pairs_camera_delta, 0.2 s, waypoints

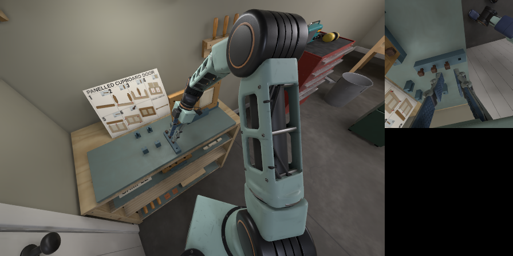R -98 39 713, -38 74 55, 54 66 -51, 29. Base. Camera 1525, 0 -62 -79

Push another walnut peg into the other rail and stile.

position x=-2 y=+5 z=+5 rotation rx=+0.0 ry=-0.3 rz=-0.4 | base forward=+0 left=+0 turn_left=+0.0
